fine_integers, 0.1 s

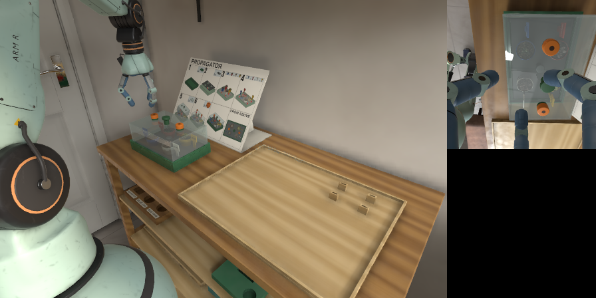R 297 -399 201, 0 -3 -100, -43 -90 2, 60, tips 0 -38 146, 33 19 147, -33 19 146. Base. Camera -474 -19 474, 63 -60 -49, -70 -72 -3
29679,-39922,20060,30393,-6864,53,5978,0,-3822,14609,3279,1868,14673,-3272,1873,14640,0,0,0

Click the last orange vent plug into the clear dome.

27070,-36886,20560,30433,-6894,-52,5969,0,-3833,14607,3247,1855,14598,-3285,1888,14633,-9,-8,-2
